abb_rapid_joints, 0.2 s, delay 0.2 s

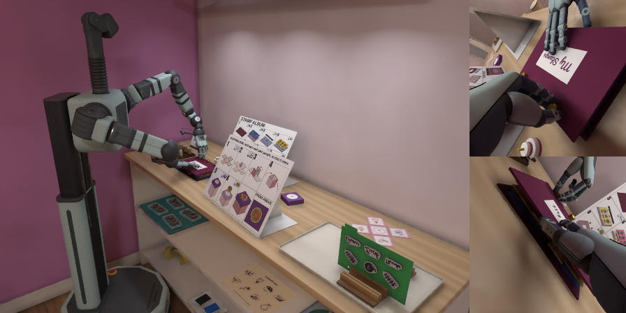R joints 67 -4 69 97 22 56 -72, 345 201 3, 14 14 -98, 66 72 20, 41, tips 58 73 73, 29 121 80, 5 132 82, -20 125 78. L joints 119 38 -23 90 -45 -29 -91, 423 377 48, -1 0 -100, -39 92 1, 10, tips 12 -30 106, 18 -51 107, 3 -52 107, -8 -34 56. Torso joints 775. Base. Camera 556 -1409 690, 3 94 -34, 100 -3 0
T_ROB_R: MoveAbsJ [67.4,-4.1,69.3,96.9,22.2,56.3,-72.0], vmax, fine, tool0;
T_ROB_R: g_MoveTo 40.7;
T_ROB_R: Set_thumb [58.1,73.2,72.9];
T_ROB_R: Set_index [28.7,121.2,79.6];
T_ROB_R: Set_middle [4.9,131.7,82.3];
T_ROB_R: Set_ring [-19.8,124.5,78.1];
T_ROB_L: MoveAbsJ [118.5,38.0,-23.4,90.2,-44.9,-28.7,-91.1], vmax, fine, tool0;
T_ROB_L: g_MoveTo 9.6;
T_ROB_L: Set_thumb [11.8,-29.7,105.8];
T_ROB_L: Set_index [17.6,-51.3,106.7];
T_ROB_L: Set_middle [2.6,-52.4,106.7];
T_ROB_L: Set_ring [-8.5,-34.1,55.7];
Set_torso [775.2];
Set_base [0.0,0.0,0.0];

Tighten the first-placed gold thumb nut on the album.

T_ROB_R: MoveAbsJ [66.4,-4.2,70.6,95.9,25.1,55.4,-71.6], vmax, fine, tool0;
T_ROB_R: g_MoveTo 25.8;
T_ROB_R: Set_thumb [57.7,73.4,72.9];
T_ROB_R: Set_index [28.6,117.3,83.9];
T_ROB_R: Set_middle [4.9,125.8,88.2];
T_ROB_R: Set_ring [-19.8,124.4,78.2];
T_ROB_L: MoveAbsJ [109.8,34.7,-19.8,74.3,-52.9,-49.1,-101.4], vmax, fine, tool0;
T_ROB_L: g_MoveTo 0.0;
T_ROB_L: Set_thumb [10.5,-44.0,100.9];
T_ROB_L: Set_index [17.8,-46.1,105.1];
T_ROB_L: Set_middle [3.2,-46.4,104.5];
T_ROB_L: Set_ring [-8.5,-34.2,55.7];
Set_base [0.0,-0.1,0.0];
